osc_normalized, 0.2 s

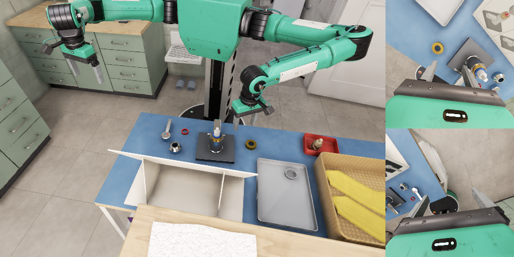R 699 -239 302, 0 0 -100, 0 -100 0, 110. L 535 340 144, 0 1 -100, 71 -70 -1, 64. Camera 1162 432 759, -61 -31 -72, -44 90 -1

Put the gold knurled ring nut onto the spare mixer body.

[0.000, 0.001, 0.000, 0.000, 0.000, 0.000, -1.00, -0.100, 0.151, -0.225, -0.005, -0.005, 0.222, -0.17]
